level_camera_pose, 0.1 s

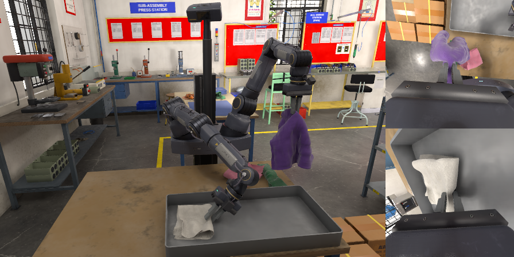R 50 639 808, -67 74 -12, 74 67 3, 16. L 444 287 1068, 1 100 1, -100 1 -10, 9. Base. Camera 665, -1 32 95, 100 3 0
R513660452433574488574567503016 L611572517501600501400501490009 B500500500

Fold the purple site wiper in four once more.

R514659452434574488574567503016 L611572517501600501400501490005
